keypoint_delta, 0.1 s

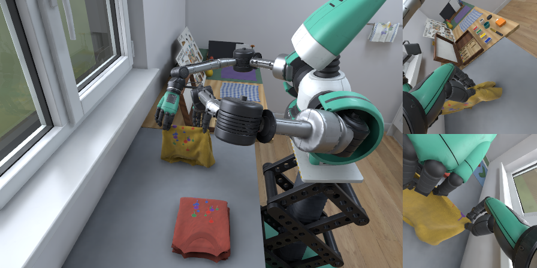R -116 594 933, -25 97 0, -10 -2 -100, 1, tips 13 37 125, 21 52 126, 7 53 128, -13 47 122, -28 49 109. L 39 590 920, -3 100 -2, -11 -2 -99, 0, tips 14 -37 124, 21 -52 126, 5 -52 126, -13 -48 122, -28 -49 110. Base. Camera 783, 2 56 83, 100 -4 0

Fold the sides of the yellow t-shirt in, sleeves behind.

R499507488498500498499500507t507536481i498477489m498485492r500501500l500500500 L500508488499501502499501502t505464482i498523490m500512493r500500500l500500500 B500500500
